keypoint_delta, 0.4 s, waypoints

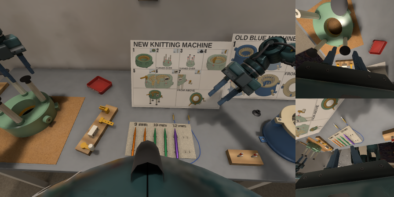R 246 385 340, -61 76 -23, 73 43 -54, 36. L -451 330 402, 5 100 -5, 64 1 77, 50. Base. Head 0 49. Camera 553, 0 75 66, 100 0 0

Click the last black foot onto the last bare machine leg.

R535510528584565506563510472 L501454502499500497498499497 B500500500
